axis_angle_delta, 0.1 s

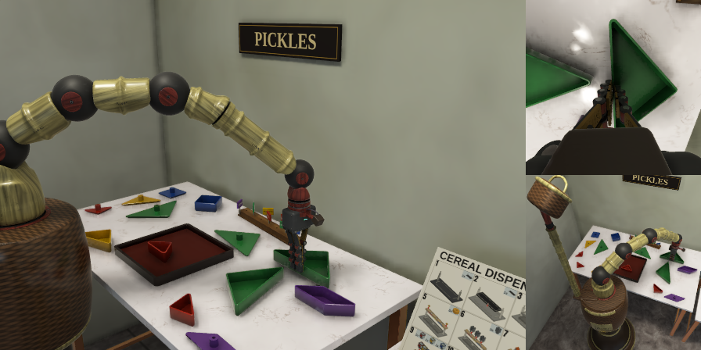R 549 -571 41, 0 0 -100, 96 -29 0, 3. Base. Camera -626 -1242 757, 79 53 -31, 56 -83 -1

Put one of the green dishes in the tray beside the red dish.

position: 0.0 0.2 3.2; rotation: 0.35 -0.58 -0.73 0.7; gripper: 0.0
base: 0.0 0.0 0.0
